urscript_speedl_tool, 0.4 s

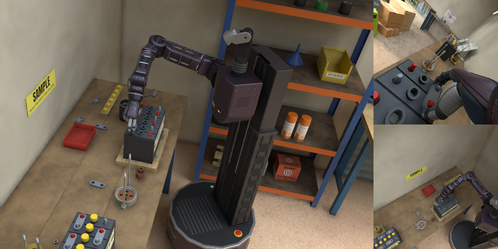R -99 1049 1356, -1 100 0, -15 0 -99, 57, tips 13 4 105, 20 73 105, 5 75 105, -8 36 47, -18 35 43. Base. Camera 2011, 8 59 80, 99 -13 0

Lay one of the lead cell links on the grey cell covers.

speedl(in_tool([0.002, 0.001, 0.009, 0.00, 0.00, 0.00]), a=5)
rq_move(84)
set_thumb([-0.005, -0.081, 0.013])
set_index([0.007, 0.040, 0.005])
set_middle([-0.003, 0.046, 0.007])
set_ring([0.000, 0.000, 0.000])
set_little([0.000, 0.000, 0.000])
set_base([0.000, 0.000, 0.000])
